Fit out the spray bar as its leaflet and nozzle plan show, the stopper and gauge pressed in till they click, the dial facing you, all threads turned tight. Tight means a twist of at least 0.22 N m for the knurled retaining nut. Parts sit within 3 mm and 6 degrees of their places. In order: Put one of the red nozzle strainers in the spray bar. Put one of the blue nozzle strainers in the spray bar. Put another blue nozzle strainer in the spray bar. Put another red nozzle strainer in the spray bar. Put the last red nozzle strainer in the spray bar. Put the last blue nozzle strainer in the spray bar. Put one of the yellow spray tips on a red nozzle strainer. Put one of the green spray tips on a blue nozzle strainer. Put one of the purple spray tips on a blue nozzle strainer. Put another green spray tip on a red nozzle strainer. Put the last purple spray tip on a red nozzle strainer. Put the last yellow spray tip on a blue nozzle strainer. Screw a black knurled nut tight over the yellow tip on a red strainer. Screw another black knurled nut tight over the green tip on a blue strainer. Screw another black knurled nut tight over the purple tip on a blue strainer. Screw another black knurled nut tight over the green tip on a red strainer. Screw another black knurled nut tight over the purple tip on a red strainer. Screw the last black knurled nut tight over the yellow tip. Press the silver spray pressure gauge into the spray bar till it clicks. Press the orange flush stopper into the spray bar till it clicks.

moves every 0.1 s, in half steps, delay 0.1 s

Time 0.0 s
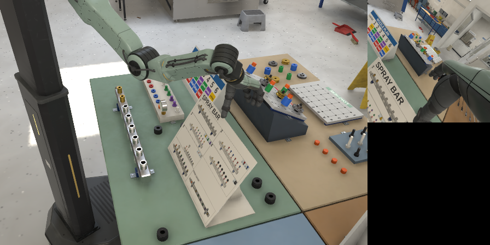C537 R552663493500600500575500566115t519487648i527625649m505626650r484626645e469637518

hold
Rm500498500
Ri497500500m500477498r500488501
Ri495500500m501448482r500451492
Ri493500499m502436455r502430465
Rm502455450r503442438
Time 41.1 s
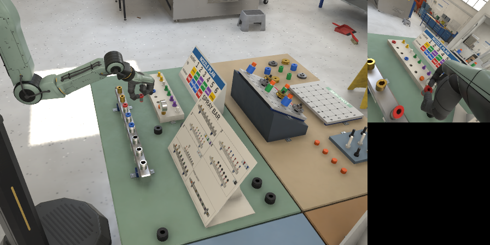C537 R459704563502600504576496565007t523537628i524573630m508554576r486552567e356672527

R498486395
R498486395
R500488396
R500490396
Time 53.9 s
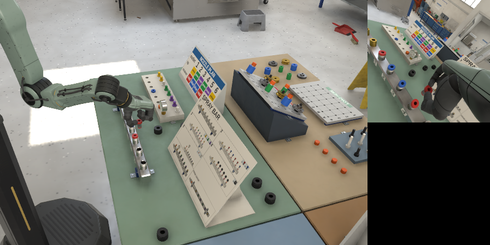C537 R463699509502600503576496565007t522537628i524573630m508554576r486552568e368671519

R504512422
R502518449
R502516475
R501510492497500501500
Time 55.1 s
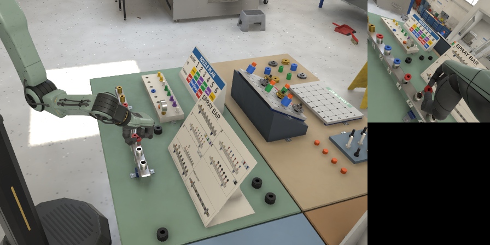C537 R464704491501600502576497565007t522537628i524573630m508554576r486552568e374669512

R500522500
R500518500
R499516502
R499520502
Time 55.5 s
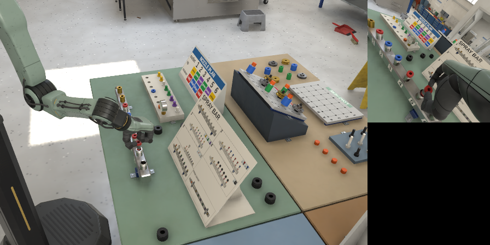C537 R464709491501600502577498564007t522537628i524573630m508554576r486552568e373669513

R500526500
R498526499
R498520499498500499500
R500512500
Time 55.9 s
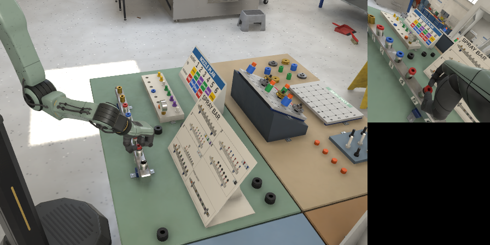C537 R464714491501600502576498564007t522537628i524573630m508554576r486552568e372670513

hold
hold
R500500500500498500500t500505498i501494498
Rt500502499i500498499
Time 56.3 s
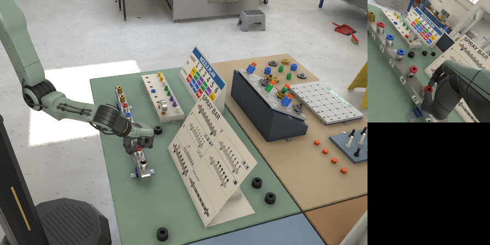C537 R464716491502600501576498565007t522537628i524573630m508554576r486552568e372670514

R500498500t500499500i500501500
hold
Rt500499500
Rt500499500i500501500
Rt500496500i500503500
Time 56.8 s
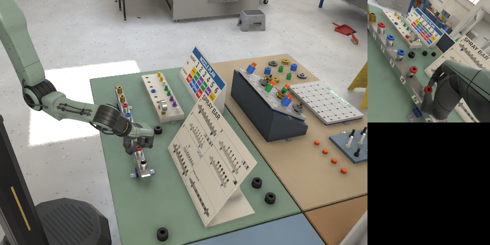C537 R464715491502600501576498565010t522535628i524575631m508554576r486552568e372670513

R500500500500502500500t500492500i499508499m500499504r500498503
Rt500494500m500499507r500499506
Rt500499500i499504500m500500507r500499506
R500496500m500500507r500499507
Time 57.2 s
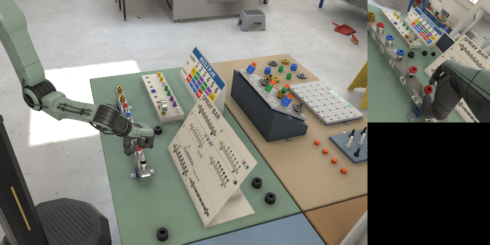C537 R464716491502600501576498564020t522528628i523582630m508553581r486551572e372670513

R499484502m500500507
R501470509r500498504
R501466533
R502466564r500499502
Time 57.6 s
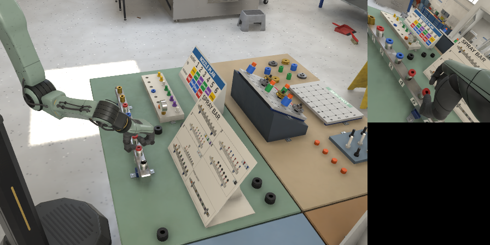C537 R464711493502600501577498564018t522530628i523582630m508553589r487549578e372670514

R501476587r500500501
R501488602
R503494607
R504498606
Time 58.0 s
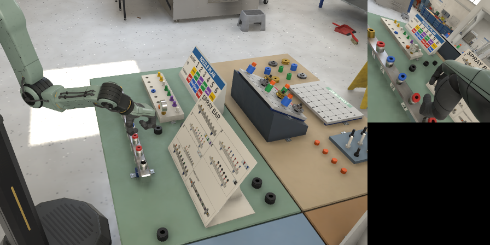C537 R464707513501600500576499564018t522530628i523582630m508553589r487548580e367671520

R504502606
R503504607
R503506607
R503506607
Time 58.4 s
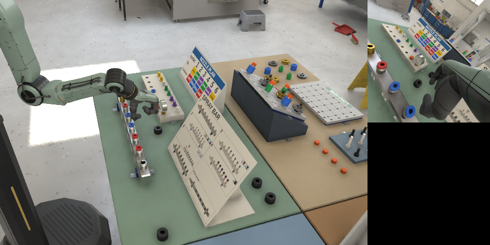C537 R465707536501600500577499564018t522530628i523582630m508553589r487548580e363672525

R503508607
R505512608
R506512606
R504512606
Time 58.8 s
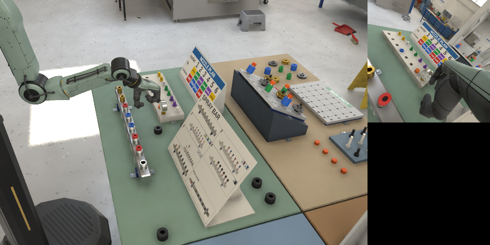C537 R466709560501600500577499564018t522530628i523582630m508553589r487548580e362672527

R503514607
R505514608503500497500
R506514606
R506514606
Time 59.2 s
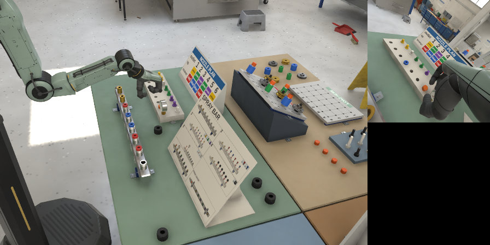C537 R466712584502600501577498564018t522530628i523582630m508553589r487548580e365672531

R506516606
R506518606
R505522602503498499500
R504526595
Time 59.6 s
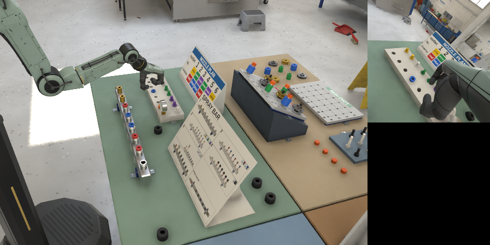C537 R467716607502600501576498564018t522530628i523582630m508553589r487548580e372670538

R503530571503500499500
R503530545
R502522522
R502514505
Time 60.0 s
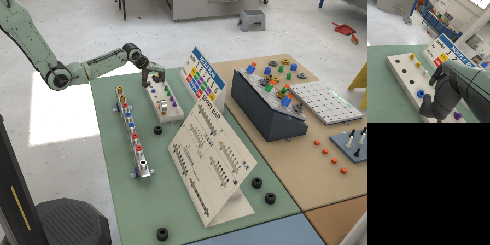C537 R468722621502600502576498565018t522530628i523582630m508553589r487548580e377668545

hold
hold
hold
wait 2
R500512500
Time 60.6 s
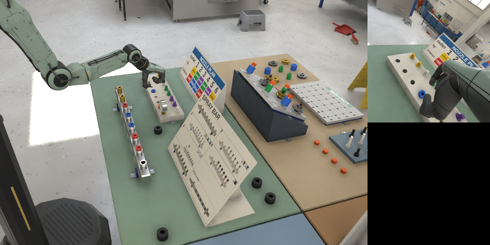C537 R468723621502600502576497565018t522530628i523582630m508553589r487548580e377667546

R500526500501500498500
R500536500
R500540500t500501500i500498500
R500534500t500505500i501495500
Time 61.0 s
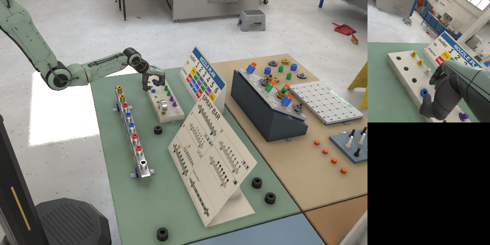C537 R468728621503600502576496565018t522530628i523582630m508553589r487548580e377667545

R500524500
R500512500i501495500
Ri500495500
Rt500501501
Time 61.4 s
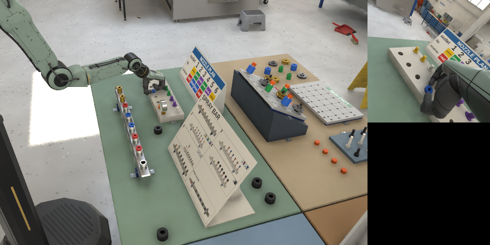C537 R468733621503600503576496565011t522535628i524577630m508553589r487548580e378667546

Rt500502501i500496501
Rt500499500i500499500
Rt501503498i501497498m500500497r500501497
Rt501506497i501494496m500500496r500500496
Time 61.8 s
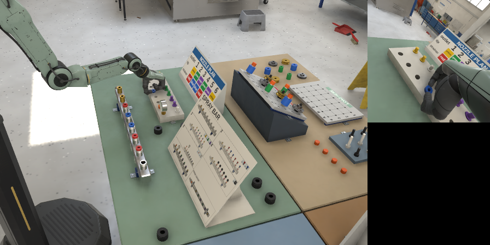C537 R468733621503600503576496565009t522535628i524574631m508553589r487548580e378667546

hold
Rt500507498i501493497m500500496r500500497
Rm500500496r500500497
Rm500500496r500500497
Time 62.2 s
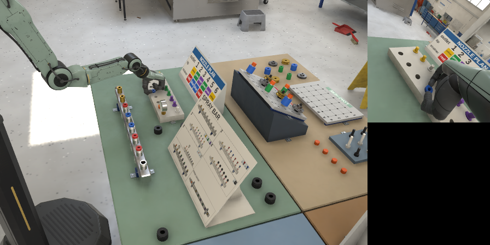C537 R468733621503600503576496565007t523537627i524573630m508553584r487549575e378667546

Ri501492497m500500496r500501497
R500502500m500500496r500501497
R500490500
R501474498m500501497r500501497
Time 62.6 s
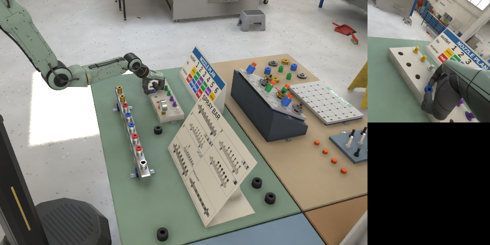C537 R468733621503600502576496565007t522537628i524573630m508553578r486550571e378667546

R501458498
R499448491
R499448467r500501498
R499456439
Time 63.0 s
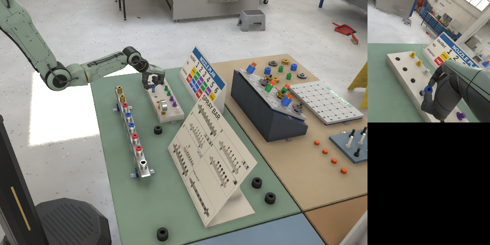C537 R468723620504600503576496565007t522537628i524573630m508554576r486550568e377668545

R500464418
R499470404
R499476398
R499478398499500502500
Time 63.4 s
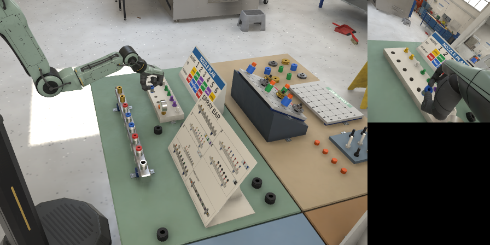C537 R468716601504600503576495565007t522537628i524573630m508554576r486551567e371670537

R499480398
R499482398
R500482396499500502500
R502482397
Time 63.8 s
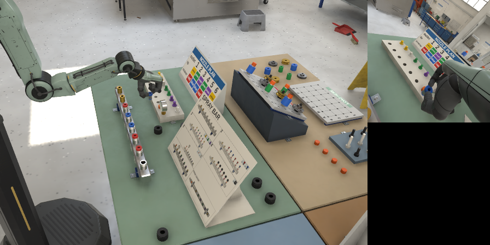C537 R467711578503600503576495565007t522537628i524573630m508554576r486551567e365672531

R502484397
R502484397
R502484397
R503486395
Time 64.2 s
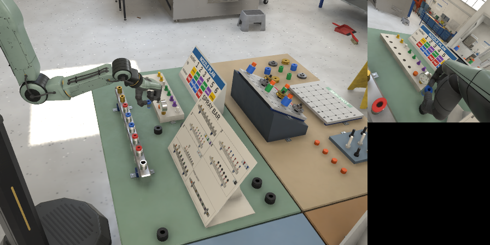C537 R468707556503600504576495565007t522537628i524573630m508554576r486551567e363672527

R503486395
R503484395
R504484396
R504486396498500504500
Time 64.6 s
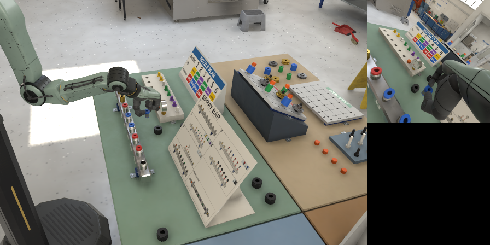C537 R468704533503600504576495565007t522537628i524573630m508554576r486551567e365672524

R503488395
R503488395
R503488395
R503490395
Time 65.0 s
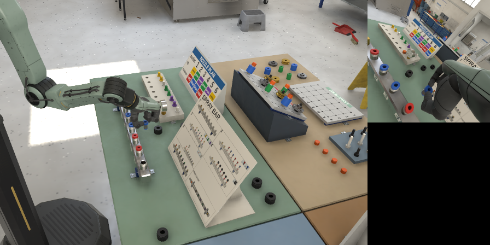C537 R469701510502600504576496565007t522537628i524573630m508554576r486551567e371670518

R503492395
R504492398
R503496399
R502502408
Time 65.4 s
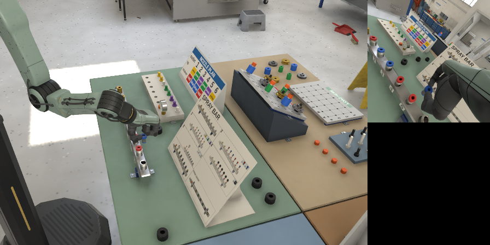C537 R469699487502600504576496565007t522537628i524573630m508554576r486551567e379667509

R501512429
R501518455
R500516478
R500510494
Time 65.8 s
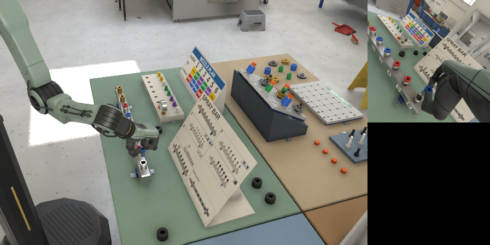C537 R470702473502600504576496565007t522537628i524573630m508554576r486551567e383664501

R500504500497500501500
hold
hold
hold
hold
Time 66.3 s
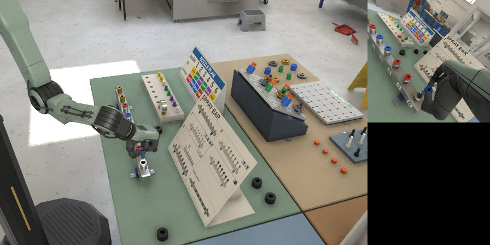C537 R470703473501600503576497565007t522537628i524573630m508554576r486551567e384664501

R497512501498500499500
R497524501
R499526502
R499522502
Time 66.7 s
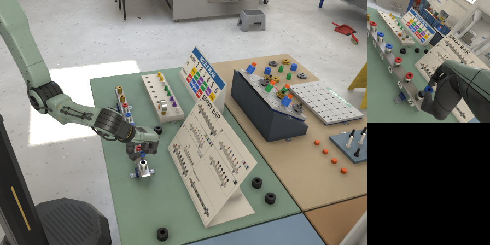C537 R469706473501600502576498565007t522537628i524573630m508554576r486551567e383664501

R499518502
R500516500498502499500
R500518500
R500526500
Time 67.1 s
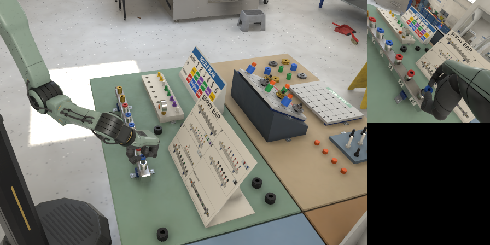C537 R469711473501600501576498564007t522537628i524573630m508554576r486551567e382665502

R500526500
R498522499
R500512500
hold
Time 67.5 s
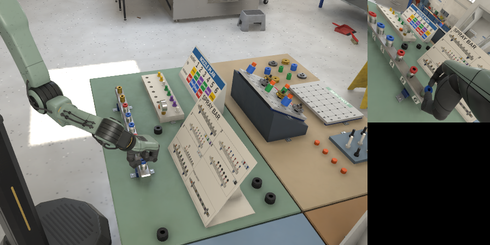C537 R469715473501600501576498564007t522537628i524573630m508554576r486551567e382665502

hold
R500502500500498500500t501503499i501496499
Rt501500500i500499500
R500500500t500499500i500501500
hold
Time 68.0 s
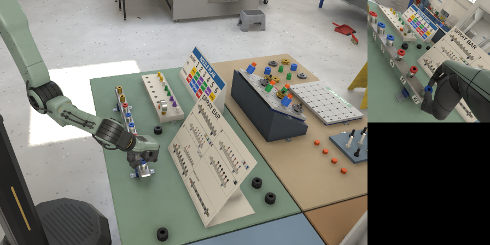C537 R469716473502600501576498565008t523536628i524574631m508554576r486551567e382665502

Rt500499500i500501500
Rt500498500i500501500
Rt500494500i499505500m500500501r500500501
Rt500492502i499508500m500499506r500498506
Rt500496501i499506500m500498509r500497509
R499492502t500503500i500499500m499499512r500498511
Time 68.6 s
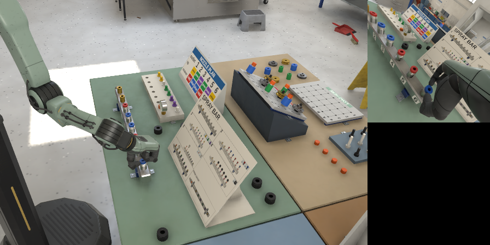C537 R469716473502600501576498565017t523530629i523580630m508553578r486551569e382665502

R498478504i501495499m499500507r500499506
R499468517t500501500i500499500m500501504r500500504
R503466545t500503500i500499500
R504470573t500501499i500498499r500501500
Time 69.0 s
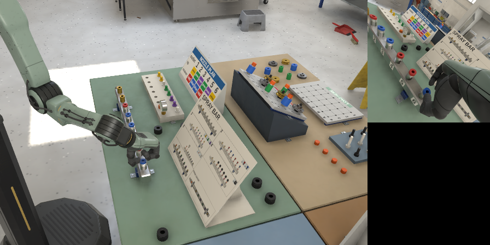C537 R469712475502600501576498565014t523532629i523579630m508552589r487548579e381665503

R504478595t500499500i500499500r500501500
R504486604t499500500r500500501
R506492606503500499500t500503499i500498499m500500499r500500499
R506496606t500501500i500500501m500499500r500499500
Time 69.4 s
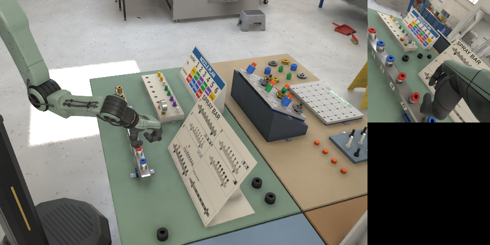C537 R470706494501600501576498565014t522532629i523578630m508553589r487549580e377668512

R506498606t500501500
R507498607i500501501m500500501
R509500608
R507504607
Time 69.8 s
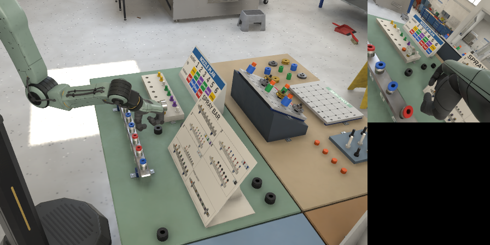C537 R472706518502600501576498565011t522535628i523578631m508552589r487548580e372670520

R508504605
R508506605503500497500
R507506607
R506506606
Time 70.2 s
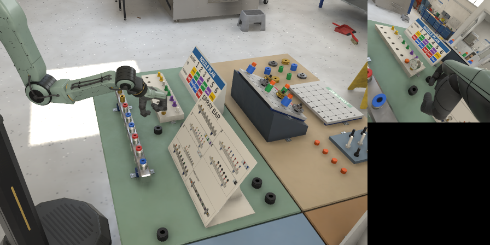C537 R473706538502600501576498565011t522535628i523578631m508552590r487548580e370671525

R508506605
R508508605
R507508607503500497500
R506510606
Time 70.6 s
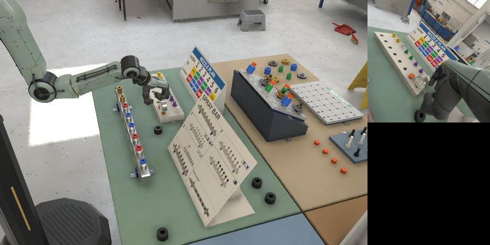C537 R475708565502600502576497565011t522535628i523578631m508552590r487548580e371671529

R506510606
R506508604
R506510606
R506510606
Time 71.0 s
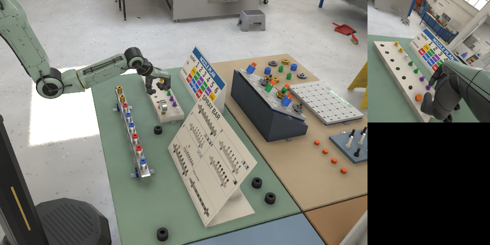C537 R476710589503600503576496565011t522535628i523578631m508552590r487548580e375670535

R504512606
R504512606503500497500
R504512606
R501514607
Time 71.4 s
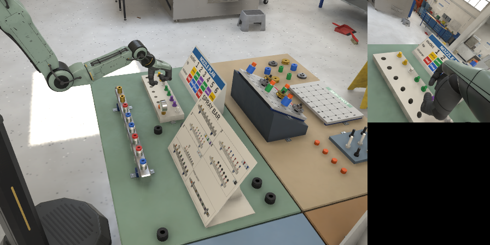C537 R477713612504600503576495565011t522535628i523578631m508552590r487548580e381667544

R502516605501500498500
R503518603
R502522600
R501526585
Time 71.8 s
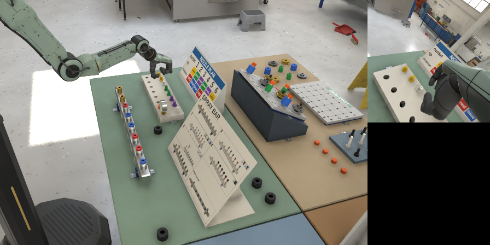C537 R477716636504600503576495565011t522535628i523578631m508552590r487548580e388661556

R502528562
R502524536
R503516514
R501508503
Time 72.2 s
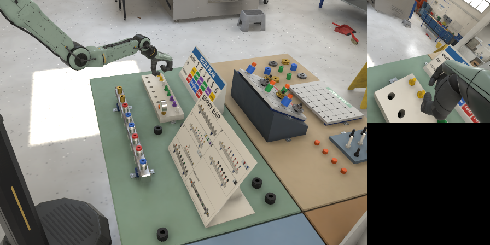C537 R477722650504600503576495565011t522535628i523578631m508552590r487548580e393655566

R501504498
hold
hold
hold
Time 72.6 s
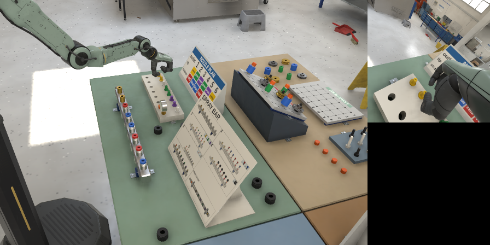C537 R477723651505600504576494565011t522535628i523578631m508552590r487548580e393655566

hold
R501510498
R501520498
R500528500
R502530501t500501500i500498500
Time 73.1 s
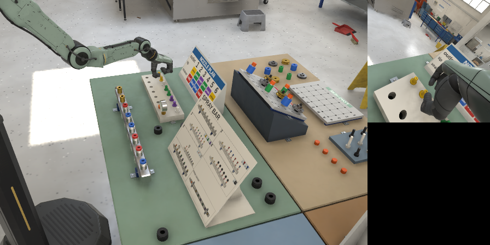C537 R477726651505600504576494565011t522535628i523578631m508552590r487548580e393655567

R500526500t500505500i500495500
R500516500i500495500
R500508500i501495500
Ri501495500
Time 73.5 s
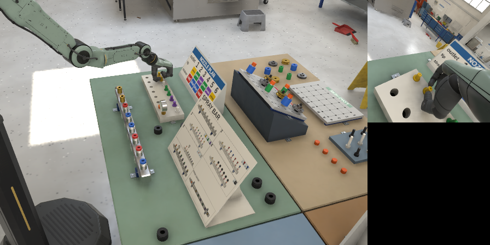C537 R477731651505600504576494565006t522538628i524574631m508552590r487548580e395654568

Rt500498500i501495500
Rt500496500i500495500
Rt500500499i500498499
Rt501505498i501497497m500500497r500501497
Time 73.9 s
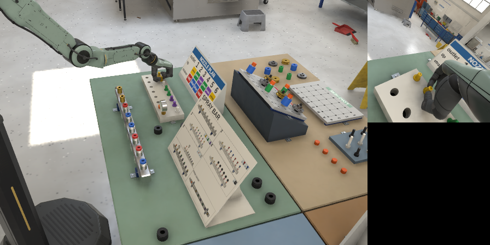C537 R477732651505600504576494565004t522537629i525569631m508552590r487548580e395653568

Rt501508497i501494496m500499496r500500496
hold
Rt501507498i501493497m500500496r500500497
Rm500500496r500500497
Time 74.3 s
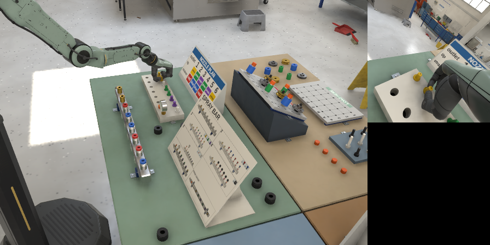C537 R477732651505600504576494565001t522539627i525567630m508552586r487548576e395653568

Rt500508498m500500496r500500497
Ri501493497m500500496r500501497
R500496500m500500496r500501497
R500484500
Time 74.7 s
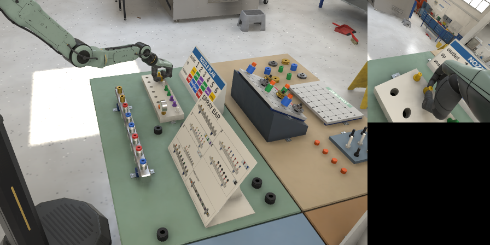C537 R477732651505600504576494565000t521540628i525567630m508552581r487549572e395653568

R498472495t502507497m500501497r500501497
R491460479500496500500
R483454458500492500500
R474458437500490500500m500501498r500502498
